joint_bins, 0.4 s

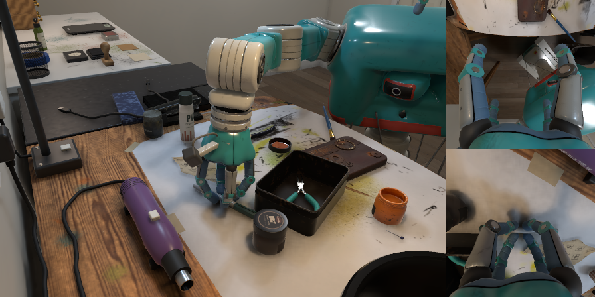R joints 105 42 -68 20 -97 94 -25, 700 -387 15, 9 -4 -99, -90 -42 -7, 16, tips 0 -14 122, 13 0 123, 0 15 123, -14 0 123. L joints 147 23 -77 52 -52 112 -20, 418 -39 277, 0 0 -100, 0 -100 0, 126, tips 0 73 123, 73 0 123, 0 -73 123, -73 0 123. Torso joints 167. Camera 1125 -276 369, -83 -22 -52, -26 96 1

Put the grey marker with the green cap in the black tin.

140 127 126 121 126 133 124 0 128 130 127 125 128 126 128 126 126 131 128 126 128 129 128 129 128 128 128 255 128 128 128 128 128 128 128 128 128 128 128 128 128
